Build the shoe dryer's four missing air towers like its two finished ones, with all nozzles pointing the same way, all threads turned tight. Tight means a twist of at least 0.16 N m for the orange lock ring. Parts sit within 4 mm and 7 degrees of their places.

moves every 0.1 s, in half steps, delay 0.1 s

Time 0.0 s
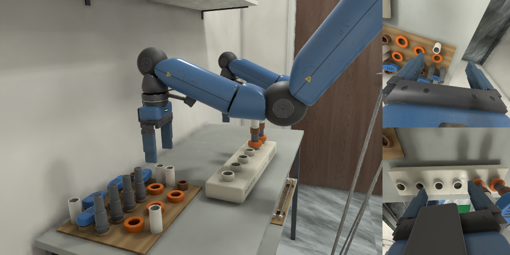C516 R541577557500600500530500595094e607542518 L483568437500600500470500405094e556533413

hold
R503494504502502505500
R505486507503506513500
R510474516507512521500
R515462523512518530500
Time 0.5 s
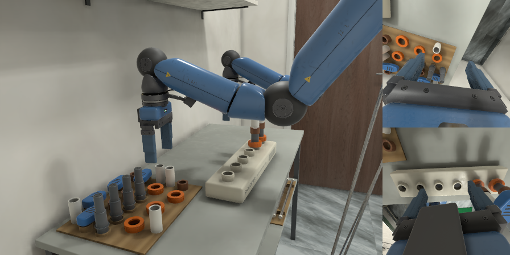C516 R542575559493600502533500594094e608543517 L483569437500600500470500405094e556533413

R519454529517522538500
R520448532520524541500
R521444535522526542500
R522444536524526541500
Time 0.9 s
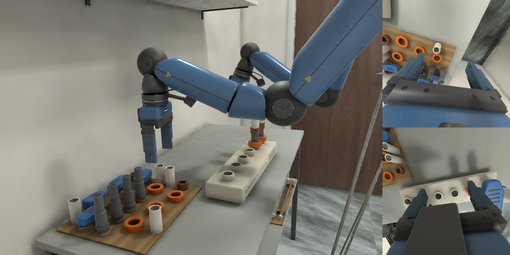C516 R546566564471594516546500589094e620547512 L483568437500600500470500405094e556533413

R522446533524524537500
R521450530524520532500
R516462526519516525500
R512474517513512518500
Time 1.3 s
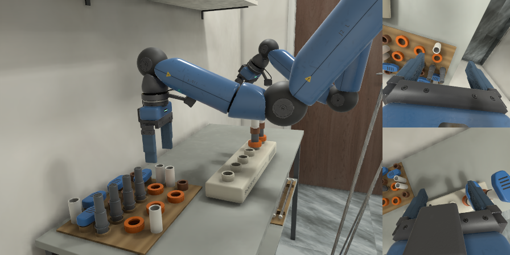C516 R551553572450576541563500578094e631549504 L483568437500600500470500405094e556533413

R506486510509506509500
hold
R499500502
R500500500500500500500
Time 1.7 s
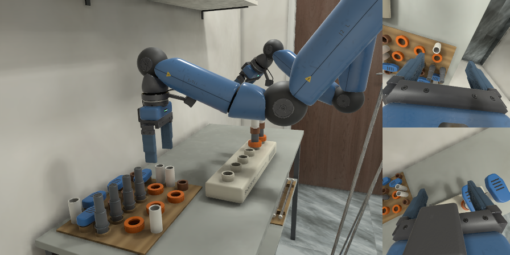C516 R552550574447571546566500575094e635549502 L483568437500600500470500405094e556533413

hold
B501497496
B504490485
B507480470
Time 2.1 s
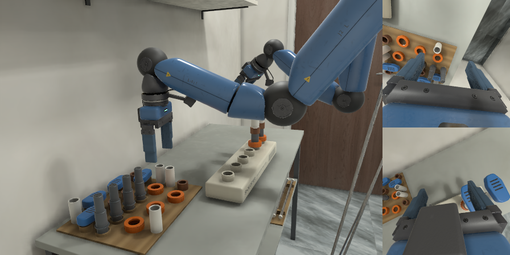C516 R553550575447571547567500575094e635549502 L483568439500600500469500405094e556533413

B510470457
B512462446
B514456437
B514453431
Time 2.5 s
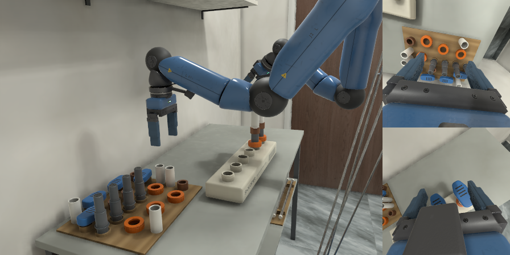C516 R569550596453571553575499566094e642549515 L484569469500600501458501409094e553533436

B514452428
L504496496 B514453430
B514456434
B512460441
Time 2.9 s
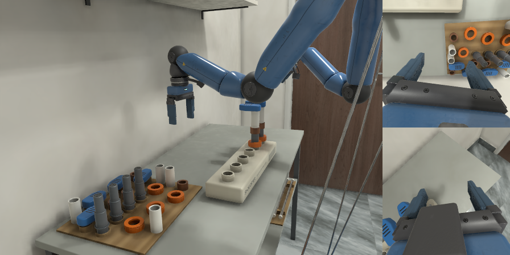C516 R610550635467571562588500547094e659549535 L497568531500600500438500422094e555533478

B510467451
B508476464
B505486478
B502495491
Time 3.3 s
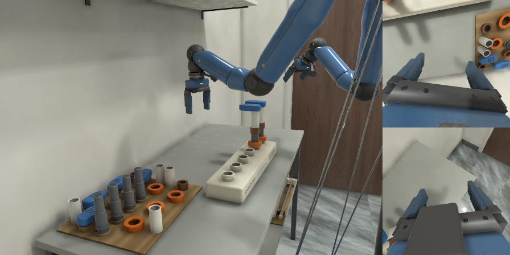C516 R638551652476571566594501534094e674549547 L511568565500600499428499431094e562533506

hold
hold
hold
hold
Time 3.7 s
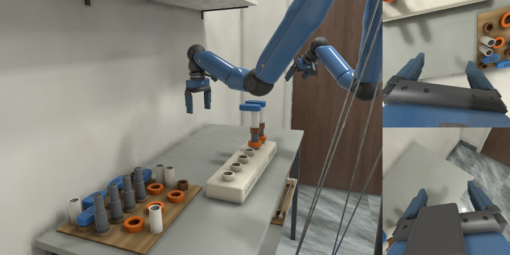C516 R638550650477571567594500533094e675549547 L511568564500600500427500431094e563533508

hold
hold
hold
hold
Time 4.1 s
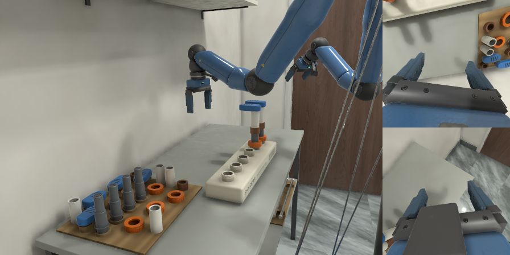C516 R639550652476571566594500533094e675549547 L512568566500600500427500431094e563533509

hold
L498486499502500501500
L497472501503500504500
L488466492509498509500
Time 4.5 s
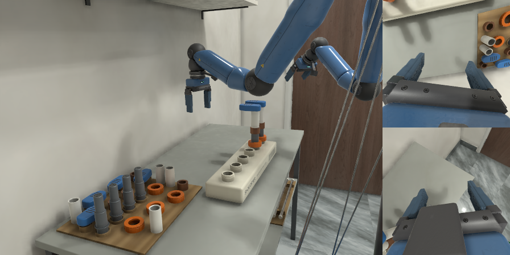C516 R638550651477571567594500533094e675549547 L511566565499600501427500431094e563533509

L475466479515498514500
L459476457513498513500
L446490438511498510500
L437506424506498505500
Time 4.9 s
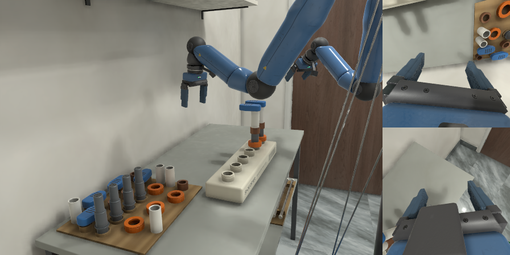C516 R639550651476571567594500533094e675549547 L506561561491599509428500431094e563535504

L435518421503498504500
L436532421501498503500
L439540425501496503460
L441546426503496504460
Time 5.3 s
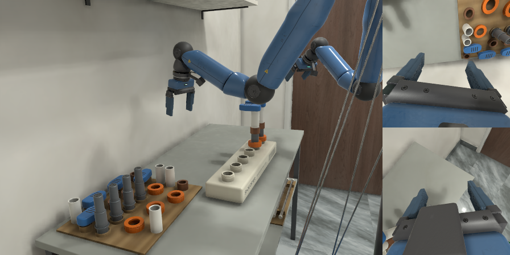C516 R639550651476571567594500533094e675549547 L490566542488598513429500429094e560537495

L443550427503498504460
L443550425501498503500
L444548423501498503462
L444546423501498503500
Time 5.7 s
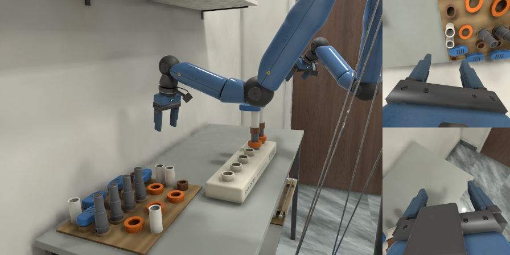C516 R639550651476571567594500533094e675549547 L479575527486598514431500428066e557538488

L443544422501498503500
L443544422503498504500
L445544426503498504500
L449542432501498503500
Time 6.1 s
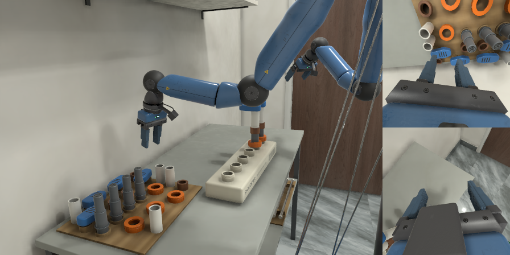C516 R639550651476571567594500533094e675549547 L464587508484598516432501427042e552536481

L455536442501498503500
L468528457
L478518471501500503500
L489506486
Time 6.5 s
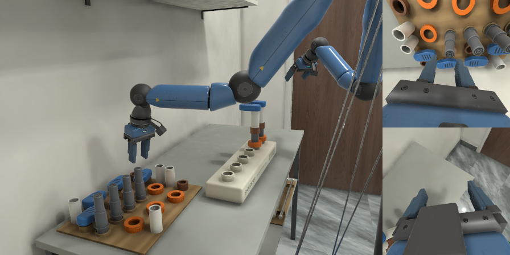C516 R639550651476571567594500533094e675549547 L455595497483597516432501426042e545532477

hold
hold
hold
hold
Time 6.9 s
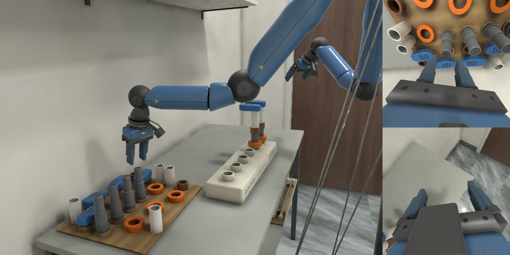C516 R639550651476571567594500533094e675549547 L455595496482597517432500427042e544532476

hold
L501500503
hold
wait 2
L500512500
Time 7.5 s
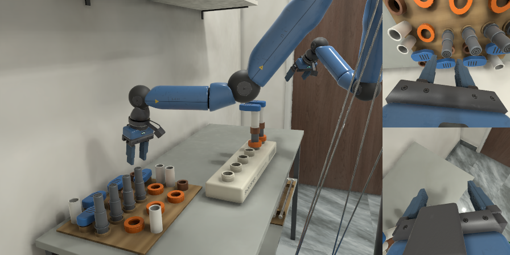C516 R639550651477571567594500533094e675549547 L455595496482597517432500427042e544532476

L500528500
L499540502
L499548502
L500544500
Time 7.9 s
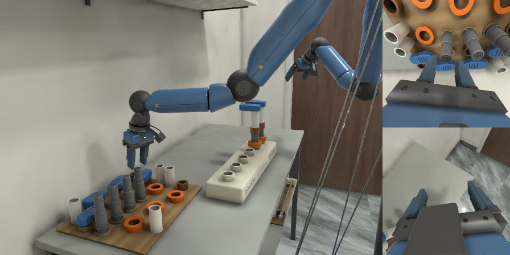C516 R639550651476571567594500533094e675549547 L455599496482597517432500427042e543531477

L500532500
L500518500
hold
hold
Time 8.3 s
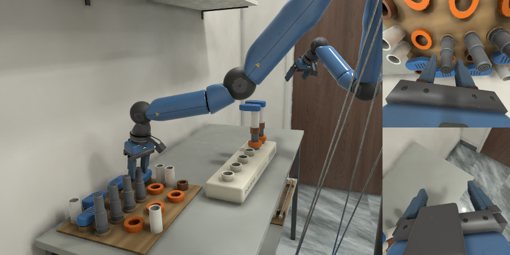C516 R639550651476571567594500533094e675549547 L455608496483597517432500427042e541529477

L501500498500500500475
hold
hold
hold
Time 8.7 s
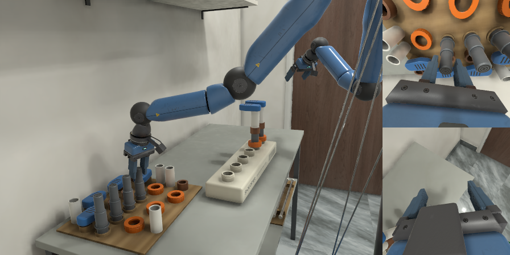C516 R639550651476571567594500533094e675549547 L455608496482597517432500427036e541529477

hold
hold
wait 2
L502482501
L502462501
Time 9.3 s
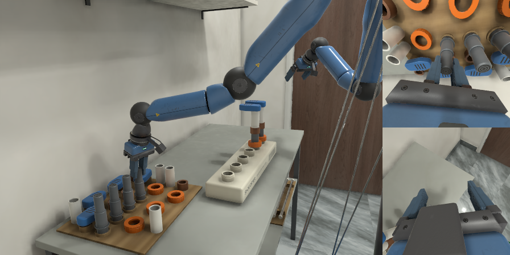C516 R639550651477571567594500533094e675549547 L455608496483597517432500427026e541529477

L509442504500498500500
L521428512500496500500
L541430525500494500500
L560440537500490500500
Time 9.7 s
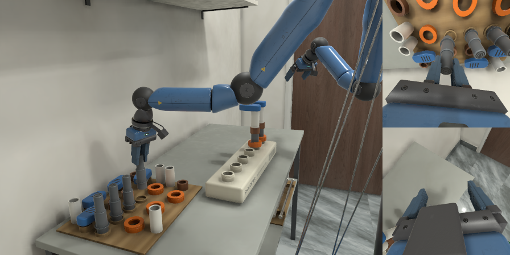C516 R639550651477571567594500533094e675549547 L458595498482597516434500425026e546533477

L575454546500488500500
L583466553500486500500
L587478554501486498500
L589484555501486498500
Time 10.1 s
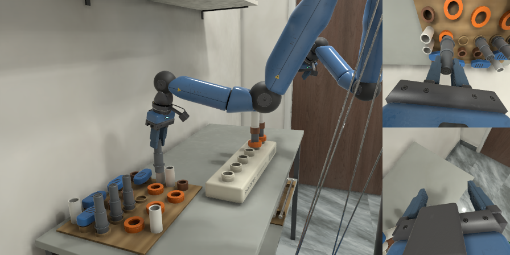C516 R639550651477571567594500533094e675549547 L474585508480597514441499419026e561541479

L590488553501484498500
L591490554501484498500
L591494554500486500500
L589496555500486500500
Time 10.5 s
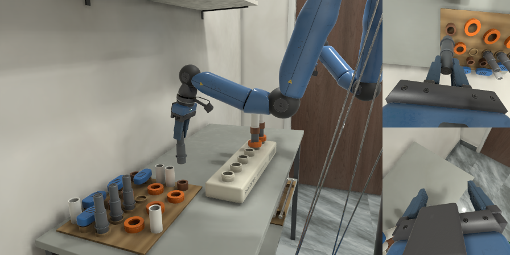C516 R639550651477571567594500533094e675549547 L494582520479597512451500413026e575546480

L589496555501486498500
L589496555501486498500
L589496555501484498500
L590496553500484500500
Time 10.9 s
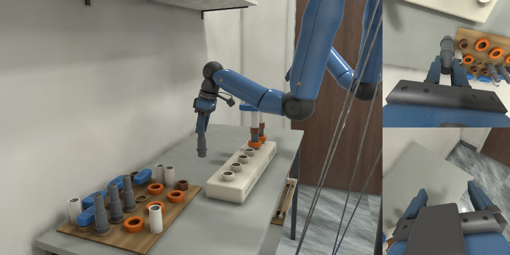C516 R639550651477571567594500533094e675549547 L514582532477597509461500408026e586548479

L590494553500486500500
L590494553501486498500
L589494555501486498500
L589496555501486498500
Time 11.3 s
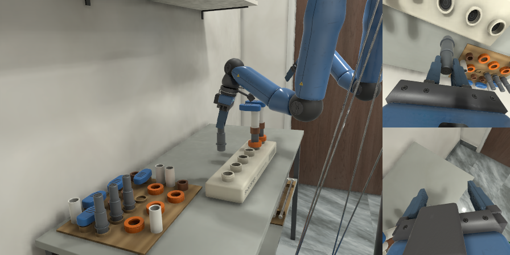C516 R639550651477571567594500533094e675549547 L534580544476597507472500404026e591549478

L587502554501486498500
L587508554501486498500
L579514548500486500500
L567520540500488500500
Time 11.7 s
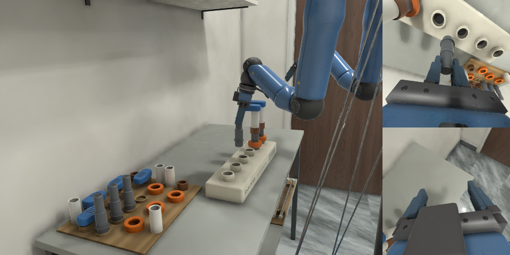C516 R639550651477571567594500533094e675549547 L553581555476597504483500401026e593549481

L547518530501492498500
L530514520501496498500
L513508509
L504502502
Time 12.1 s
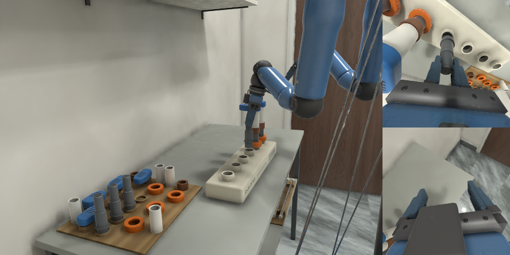C516 R639550651476571567594500533094e675549547 L562585561476597502488500401026e594548484

hold
hold
L502508501501500498500
L504516502
L502518501499500497500
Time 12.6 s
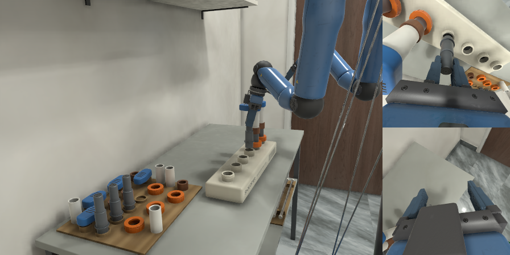C516 R639550651476571567594500533094e675549547 L563586561476597503488500401026e594548484

L500518500
L500522500
L503528499
L503526499
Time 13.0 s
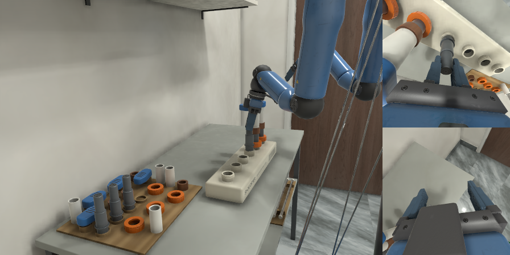C516 R639550651476571567594500533094e675549547 L563589561477597503488500401026e595548483

L503520499
hold
hold
hold
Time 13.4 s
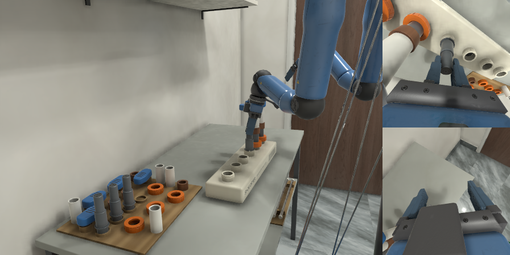C516 R639550651476571567594500533094e675549547 L563594561477597503488500401026e595548483

L500502500501500498512
hold
hold
L500502500
hold
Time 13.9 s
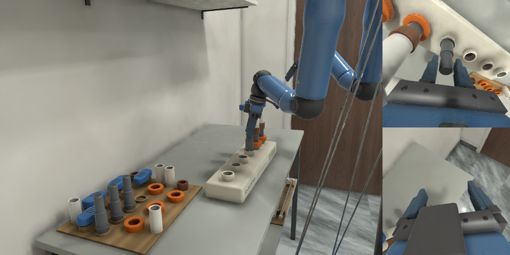C516 R639550651476571567594500533094e675549547 L563595561477597503488500401038e595549482

hold
hold
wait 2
L500480500
L500460500498498499500
